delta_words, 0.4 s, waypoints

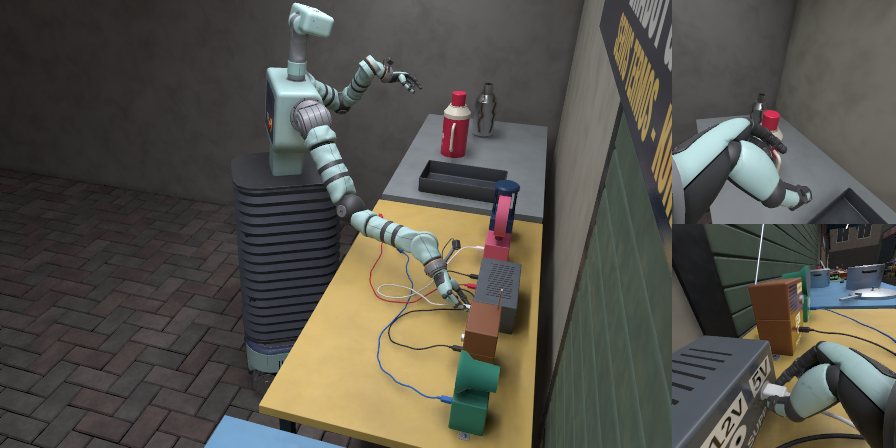R 361 990 1314, 73 64 -25, -34 1 -94, 7, tips 12 26 104, 13 53 106, 6 38 52. L 319 683 2302, 71 53 -46, -54 0 -84, 32, tips 13 -9 104, 12 -70 105, 5 -37 62. Base. Camera 1033, 0 49 87, 100 -1 0

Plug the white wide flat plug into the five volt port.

R left 17 up 20 away 11 ccw 5 open 14t501489500i500511499m500499504 L right 0 open 1t500501500m500500500
